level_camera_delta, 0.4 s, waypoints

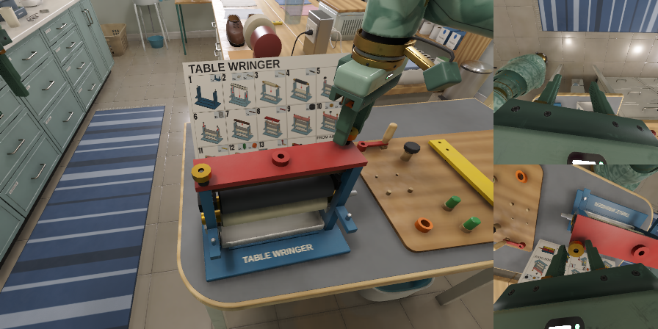R 172 249 324, 0 100 1, -75 1 -66, 36. L -414 213 368, -1 100 0, 7 0 100, 54. Base. Head 7 45. Camera 499, 0 71 70, 100 0 0

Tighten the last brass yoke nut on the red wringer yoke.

R500500500500410500500 L500500500 B500500500 E500500
